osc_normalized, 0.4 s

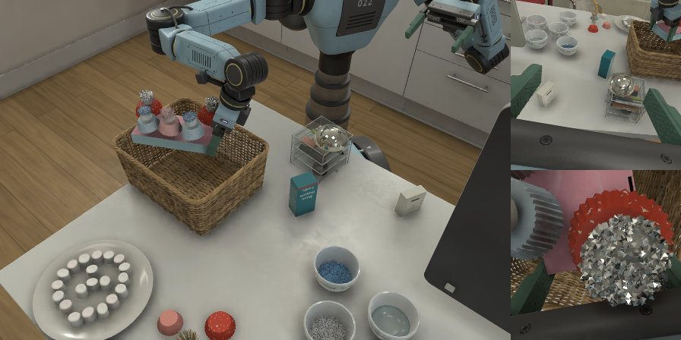R 333 -518 187, -20 -30 -93, -82 57 -1, 92. L 365 28 346, 41 -85 -34, -91 -41 -8, 110. Camera 1140 -743 913, -65 26 -71, 37 93 0

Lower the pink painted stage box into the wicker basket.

[-0.015, -0.005, -0.206, 0.000, 0.000, 0.000, -0.61, 0.000, 0.000, 0.000, 0.000, 0.000, 0.000, -1.00]
